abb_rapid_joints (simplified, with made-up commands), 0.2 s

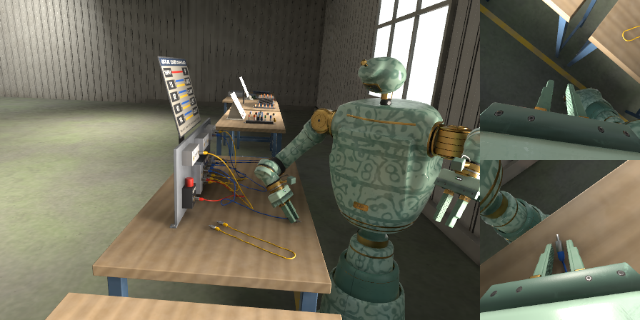R joints 17 41 -22 119 116 -113 -28, 336 -170 876, -18 57 -80, 95 31 1, 25. L joints 99 90 -81 137 115 -91 53, 386 332 1069, 38 -15 -91, -38 -93 0, 25. Torso joints 332. Base. Camera 1324 545 1429, -67 -69 -27, -72 69 4
T_ROB_R: MoveAbsJ [17.3,41.3,-21.9,119.1,116.3,-113.3,-28.4], v10, fine, tool0;
T_ROB_R: g_MoveTo 25.5;
T_ROB_L: MoveAbsJ [99.4,90.0,-80.9,136.9,114.7,-90.8,52.9], v10, fine, tool0;
T_ROB_L: g_MoveTo 24.7;
Set_torso [331.9];
Set_base [0.0,0.0,0.0];

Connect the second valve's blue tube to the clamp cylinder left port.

T_ROB_R: MoveAbsJ [17.1,41.0,-21.9,118.6,115.7,-113.2,-29.0], v10, fine, tool0;
T_ROB_R: g_MoveTo 25.3;
T_ROB_L: MoveAbsJ [99.4,89.8,-80.9,136.9,114.7,-90.8,52.9], v10, fine, tool0;
Set_base [0.1,-0.1,0.0];
